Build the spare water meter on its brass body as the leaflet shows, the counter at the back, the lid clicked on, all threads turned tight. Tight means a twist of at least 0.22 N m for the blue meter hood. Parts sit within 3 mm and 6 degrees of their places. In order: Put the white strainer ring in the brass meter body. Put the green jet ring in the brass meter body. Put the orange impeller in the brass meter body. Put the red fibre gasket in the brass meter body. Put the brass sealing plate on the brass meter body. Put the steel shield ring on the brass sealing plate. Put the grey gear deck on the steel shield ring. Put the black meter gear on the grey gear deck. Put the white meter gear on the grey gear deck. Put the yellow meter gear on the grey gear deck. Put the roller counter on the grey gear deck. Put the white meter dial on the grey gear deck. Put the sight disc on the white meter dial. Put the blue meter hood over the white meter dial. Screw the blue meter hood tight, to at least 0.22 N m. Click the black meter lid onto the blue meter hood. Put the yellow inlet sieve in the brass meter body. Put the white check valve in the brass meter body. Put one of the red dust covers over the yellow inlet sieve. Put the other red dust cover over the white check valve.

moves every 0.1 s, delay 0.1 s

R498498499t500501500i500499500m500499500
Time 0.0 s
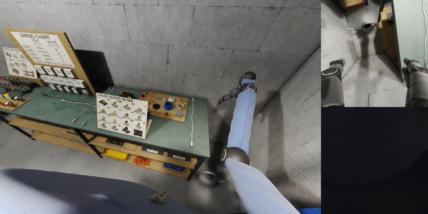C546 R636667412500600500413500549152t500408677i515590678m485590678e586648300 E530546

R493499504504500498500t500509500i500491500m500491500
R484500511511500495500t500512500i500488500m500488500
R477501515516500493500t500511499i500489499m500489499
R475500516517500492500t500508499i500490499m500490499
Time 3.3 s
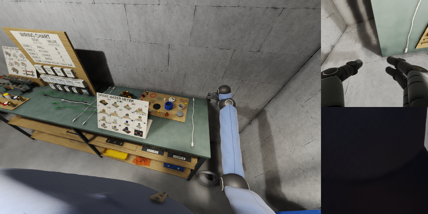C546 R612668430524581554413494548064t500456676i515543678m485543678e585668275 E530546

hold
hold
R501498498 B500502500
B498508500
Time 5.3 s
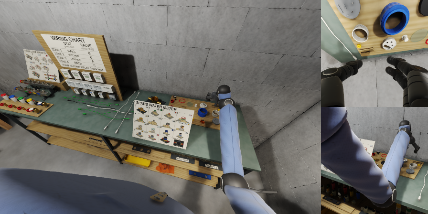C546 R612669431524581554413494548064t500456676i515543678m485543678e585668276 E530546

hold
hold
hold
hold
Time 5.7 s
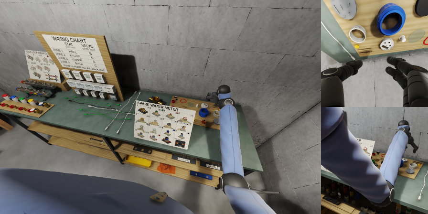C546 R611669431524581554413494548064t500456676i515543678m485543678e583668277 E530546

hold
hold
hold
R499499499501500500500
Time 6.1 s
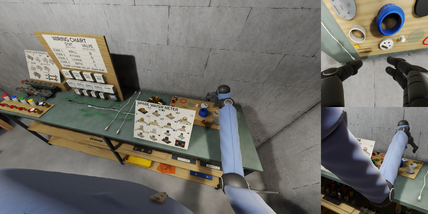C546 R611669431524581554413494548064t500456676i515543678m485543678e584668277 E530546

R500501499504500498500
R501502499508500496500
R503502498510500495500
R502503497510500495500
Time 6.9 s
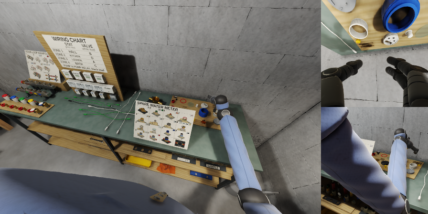C546 R613671430533564569412494547064t500456676i515543678m485543678e601670261 E530546

hold
hold
hold
hold
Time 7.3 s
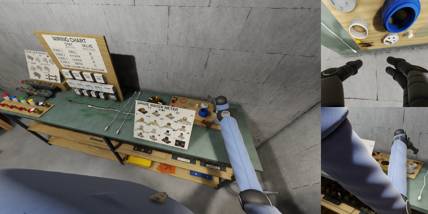C546 R613671429532564569412493547064t500456676i515543678m485543678e601670261 E530546

R498498499
R497497499
hold
hold
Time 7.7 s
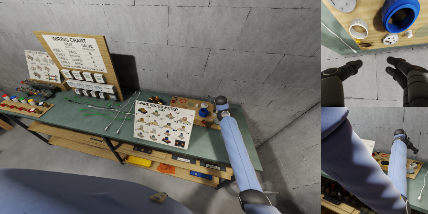C546 R613670429532564569412493547064t500456676i515543678m485543678e601670261 E530546

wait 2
Re513494500
Re525488499
R500498500e527486500
R499498500e522487501
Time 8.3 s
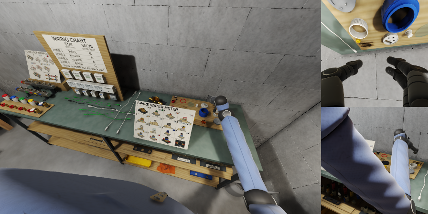C546 R612670429533564569412494547064t500456676i515543678m485543678e610666260 E530546

R499498500500499500500e521487501
Re521486502
R498498500e521485503
Re521483504
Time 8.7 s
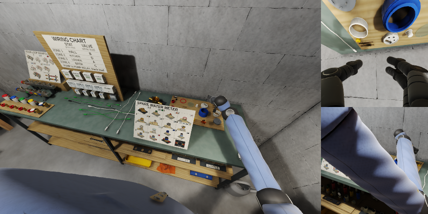C546 R612670429533564570412494547064t500456676i515543678m485543678e621659261 E530546

R498498500500500500500e520482504
Re520481505
Re520480506
Re520479506
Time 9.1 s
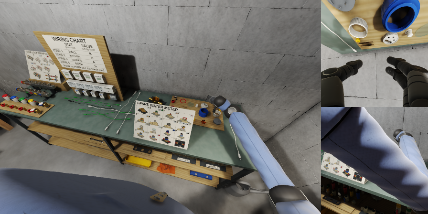C546 R612670429533563570412494547064t500456676i515543678m485543678e631650263 E530546

R499498500e519478507
Re519477508
Re518475509
R499498500e518473509
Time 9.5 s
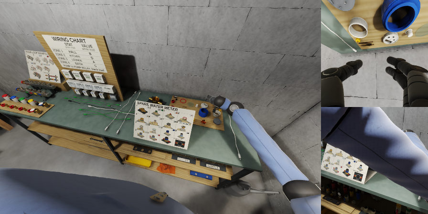C546 R612670429533563570412494547064t500456676i515543678m485543678e640639266 E530546

Re517472510
R498498500e517471510
Re516470511
R498497500e515469511
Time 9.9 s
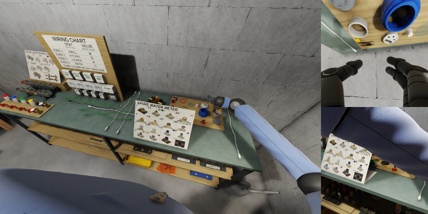C546 R612671429533563570412494547064t500456676i515543678m485543678e647626270 E530546

Re514468511
Re513467512
R498498500e512466513
Re510465513
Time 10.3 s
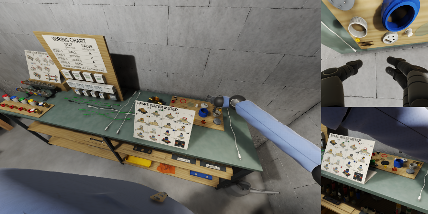C546 R612670429533563570412494547064t500456676i515543678m485543678e653612275 E530546

R498498500e509465513
Re509456517
R499496501500500500500e508456516
Re504463515
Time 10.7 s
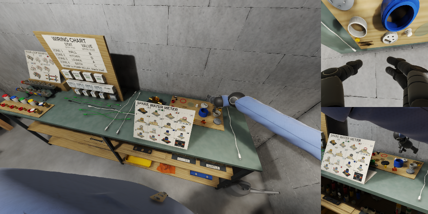C546 R612670429533563570412494547064t500456676i515543678m485543678e656600279 E530546

Re502461516
R498497500e500462516
Re498464516
Re496463517
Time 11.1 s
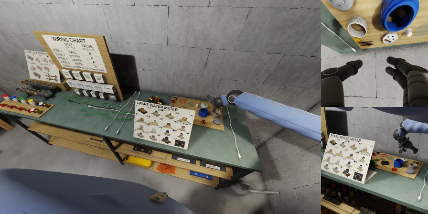C546 R612670429533563570412493547064t500456676i515543678m485543678e656580288 E530546

Re496469514
hold
hold
hold
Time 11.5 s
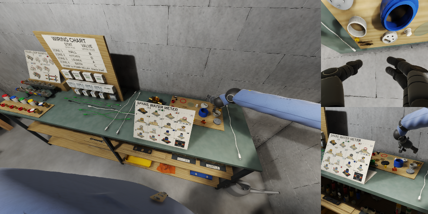C546 R612670429533564570412493547064t500456676i515543678m485543678e655572291 E530546

hold
hold
R502502497495499502500
R506505493489499505500
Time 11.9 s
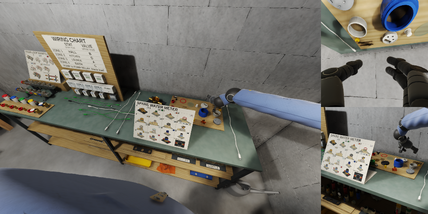C546 R612671429532565569412494547064t500456676i515543678m485543678e655572291 E530546

R508504493485500507500
R506504494484500507500
R504503495483500507500e490492514
R504503495483500507500
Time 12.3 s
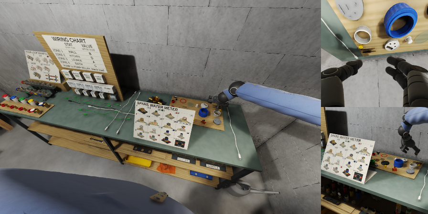C546 R615674426525580554412495547064t500456676i515543678m485543678e653570293 E530546

R504502496483500507500
R505502496483500507500
R505502496483499508500
R505503496483499508500
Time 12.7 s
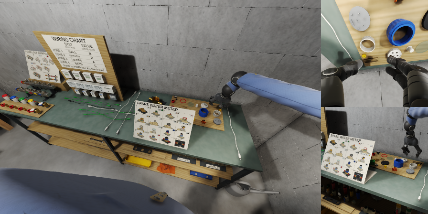C546 R618675424517592536412497548064t500456676i515543678m485543678e649568298 E530546

R505504496483500507500
R505504495483500507500
R505506493484500506500e465495529
R506506492487500505500e467492528
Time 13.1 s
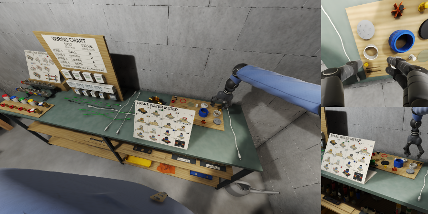C546 R620678421504599510412499548064t500456676i515543678m485543678e636566310 E530546

R504502495492500503500e475495521
R501499498
hold
hold
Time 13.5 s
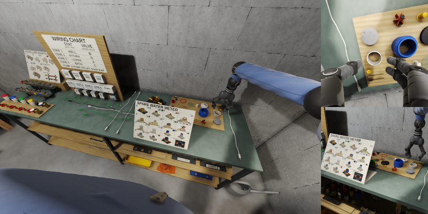C546 R622680419499600500412500548064t500456676i515543678m485543678e632564314 E530546

R500499499
R502499497 B500501502
R505499494 B501502504
R508499491500501500500 B502503506
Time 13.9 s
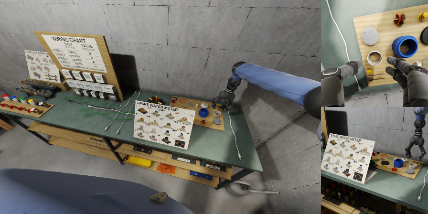C546 R623680418500600500412500548064t500456676i515543678m485543678e632564314 E530546

R511499488500502500500 B502504507
R514499486500502500500 B502505509
R517498483500502500500 B503506511
R520498480500502500500 B503507513
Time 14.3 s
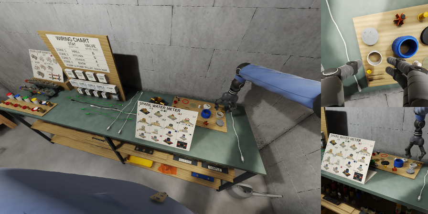C546 R628680414500600500413500550064t500456676i515543678m485543678e637565310 E530546

R523498478500503500500 B504508514
R525498475500503500500 B504509516
R527498473500504500500 B505510518
R528499470500504500500e523500476 B505510519
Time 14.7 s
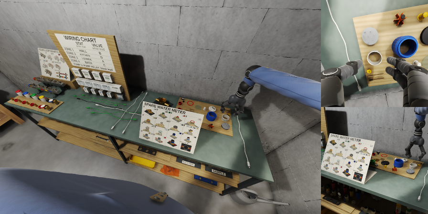C546 R640680403500600500416500554064t500456676i515543678m485543678e649564299 E530546

R530499469499504500500e521498474 B505510520
R532498466499504500500 B505511521
R532498463500504500500 B505512522
R532499462500504500500 B506513522
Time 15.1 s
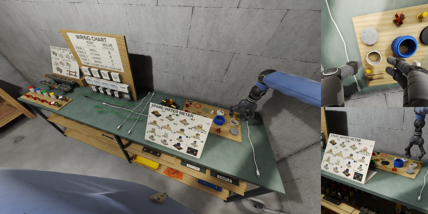C546 R651680392500600500419500558064t500456676i515543678m485543678e658563288 E530546

R532498460500505500500 B506513523
R533498460499505500500e520499466 B506513524
R533498458499505500500e519498465 B506513525
R532498458500504500500e519498464 B506513525
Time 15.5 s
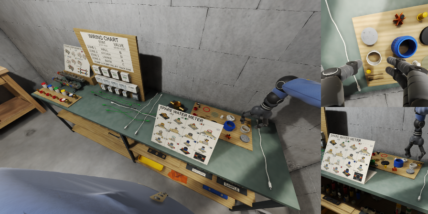C546 R667681373500600500423500564064t500456676i515543678m485543678e671563269 E530546

R532499456500505500500 B506513525
R531498455500505500500 B506514524
R530498455500505500500 B507514524
R528499456499504500500 B506513524
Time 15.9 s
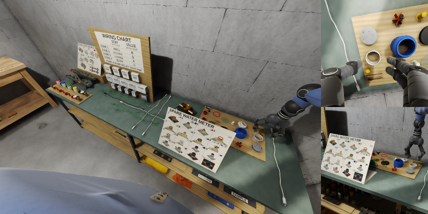C546 R681680355500600501428499570064t500456676i515543678m485543678e679562251 E530546

R526498458499504500500 B506512524
R525498458500504500500e510498465 B506512522
R524498458500505500500 B506512521
R522498460500504500500 B505511521
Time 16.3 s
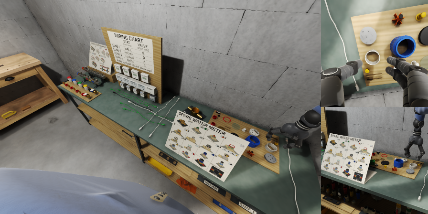C546 R693680336500600500433500574064t500456676i515543678m485543678e684561233 E530546

R520498462500504500500 B505511520
R518498464499504500500 B505510519
R516498466499503500500 B504509517
R514498470500503500500 B504508516
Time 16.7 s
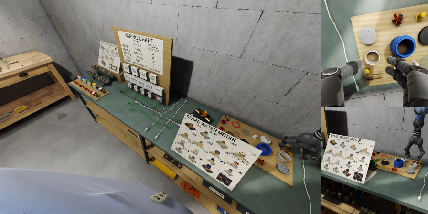C546 R702680321500600500437500578064t500456676i515543678m485543678e686560219 E530546

R513499471500503500500e502499479 B504508514
R511498475500502499500e501497482 B503507512
R509498479500502499500 B502506511
R506497483500502500500 B502505509
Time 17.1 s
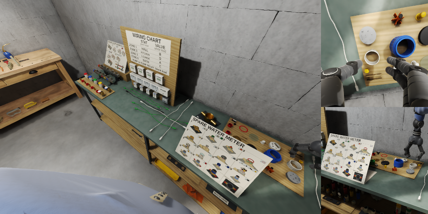C546 R708680309500600500440500580064t500456676i515543678m485543678e687559209 E530546

R505499485 B502504507
R504498489500501500500 B502503505
R501499494 B501502504
R500499497
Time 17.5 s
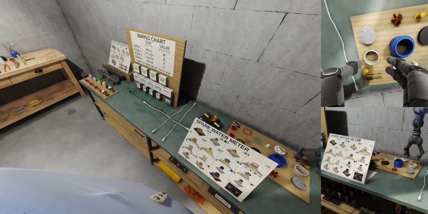C546 R711680304500600500442500581064t500456676i515543678m485543678e687560204 E530546

hold
hold
hold
R498498500
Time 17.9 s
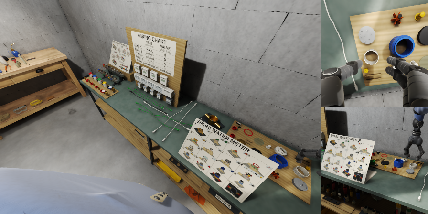C546 R711680304500600500442500581064t500456676i515543678m485543678e687560204 E530546

hold
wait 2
E493500
E472500
E439500
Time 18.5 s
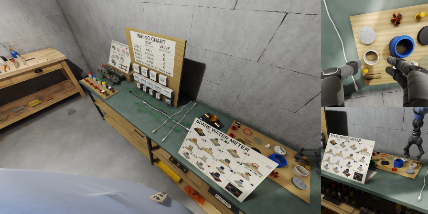C546 R710680307500600500441500580064t500456676i515543678m485543678e687560206 E529546

E405500
E381500
E373501
E382501
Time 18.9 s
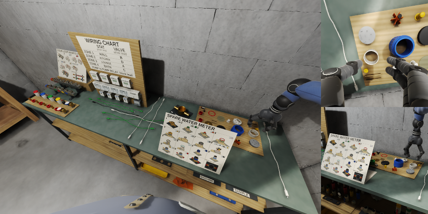C546 R663680382500600500414500552064t500456676i515543678m485543678e681560281 E507546

E408501
E444500
hold
hold
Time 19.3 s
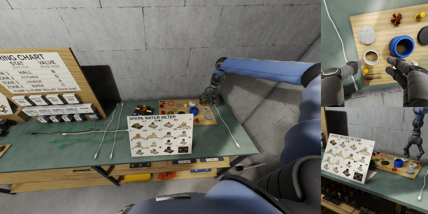C547 R593680434500600500401500516064t500456676i515543678m485543678e648560347 E485546

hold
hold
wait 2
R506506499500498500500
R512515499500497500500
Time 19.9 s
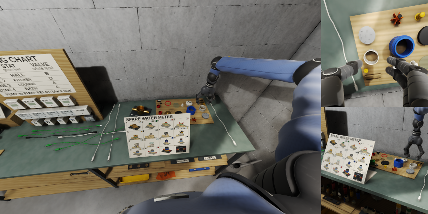C547 R591681435500600500401500514064t500456676i515543678m485543678e647560348 E484546

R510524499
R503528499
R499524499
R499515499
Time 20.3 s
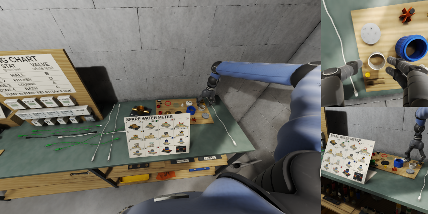C547 R594692435500600499401500512064t500456676i515543678m485543678e645565349 E484546

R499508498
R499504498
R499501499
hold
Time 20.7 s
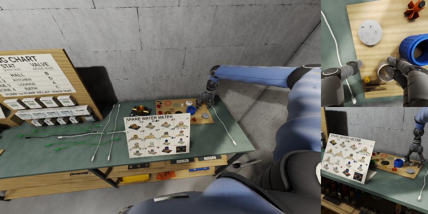C547 R595696435500600500401500512064t500456676i515543678m485543678e645566349 E484546

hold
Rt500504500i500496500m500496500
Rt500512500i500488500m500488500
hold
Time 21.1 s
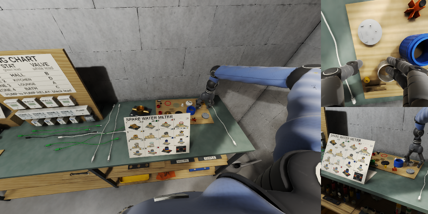C547 R594696435500600500401500512056t500460676i515539678m485539678e645566349 E484546

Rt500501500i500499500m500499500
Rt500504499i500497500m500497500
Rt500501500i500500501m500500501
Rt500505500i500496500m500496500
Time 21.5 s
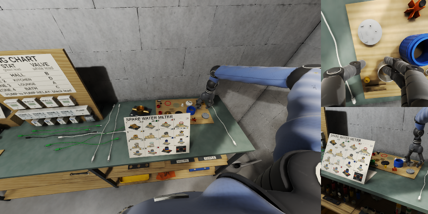C547 R594696435500600500401500512044t500467676i515533678m485533678e645566349 E484546

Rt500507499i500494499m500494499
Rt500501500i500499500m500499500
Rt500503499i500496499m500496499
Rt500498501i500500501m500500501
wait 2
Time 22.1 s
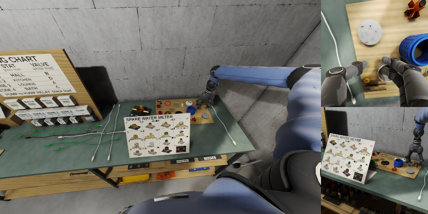C547 R594696435500600500401500512038t500469676i515529678m485529678e645566349 E484546

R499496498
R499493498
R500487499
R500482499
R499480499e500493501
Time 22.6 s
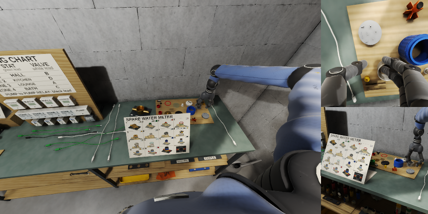C547 R594693435500600500401500512038t500469677i515529678m485529678e646565348 E484546

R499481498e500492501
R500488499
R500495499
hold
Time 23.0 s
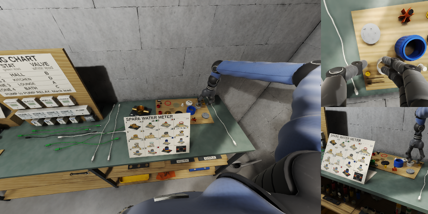C547 R595687435500600500401500512038t500469677i515529678m485529678e647562348 E484546

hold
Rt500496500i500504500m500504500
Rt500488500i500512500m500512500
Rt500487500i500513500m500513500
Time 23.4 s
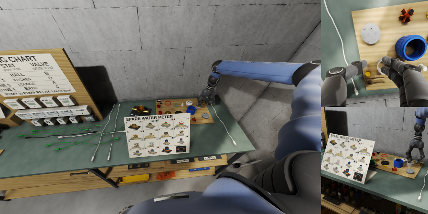C547 R594687435500600500401500512042t500467677i515531679m485531679e647562348 E484546

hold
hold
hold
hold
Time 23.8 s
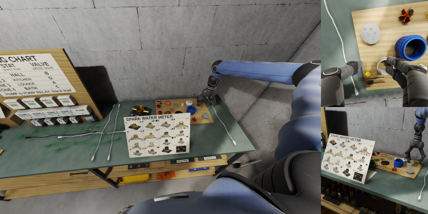C547 R594687435500600500401500512065t500456677i515543678m485543678e647562348 E484546

hold
R491495506500502500500
R483494513500505500500
R478499515500507499500
R479505513501506499500
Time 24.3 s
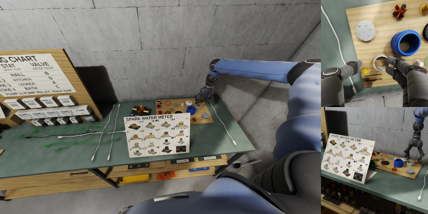C547 R589686440500600500402500518065t500456677i515543678m485543678e641562353 E484546

R486505507501504500500
hold
R500498498
hold
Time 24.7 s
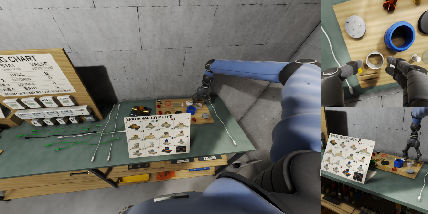C547 R586688442500600500402500522065t500456677i515543678m485543678e639564355 E484546

hold
hold
hold
R499498499
